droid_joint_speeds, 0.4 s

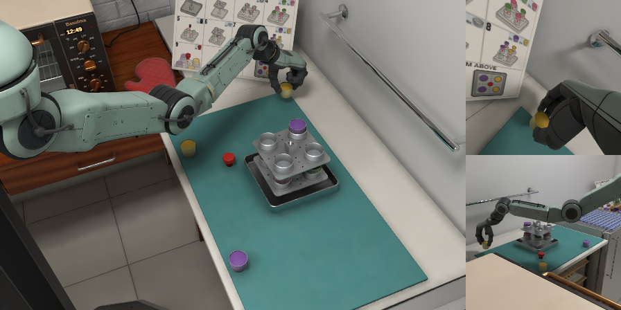R joints -47 50 47 -17 -63 29, 653 557 878, 0 0 -100, 93 36 0, 32, tips 20 30 148, 31 81 150, 9 81 149, -13 48 72. Torso joints 623. Camera 385 -657 1866, 5 69 -72, 99 -13 -6

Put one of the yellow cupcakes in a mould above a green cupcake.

[0.27, -0.27, 0.79, 0.21, -0.44, -0.40, 0.86, 0.000, 0.000, 0.000, 0.000, 0.000, 0.000, 0.000, 0.000, 0.000, 0.000, 0.002, -0.006, 0.000]
